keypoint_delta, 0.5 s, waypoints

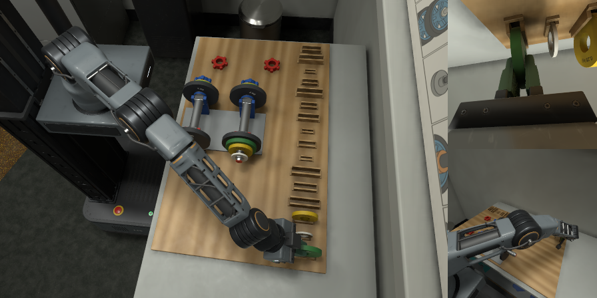R 119 928 186, 63 77 -9, 14 0 99, 12. Base. Camera 1006, -7 89 46, 100 7 0

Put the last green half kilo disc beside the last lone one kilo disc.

R511459502469523516466523492 B500500500
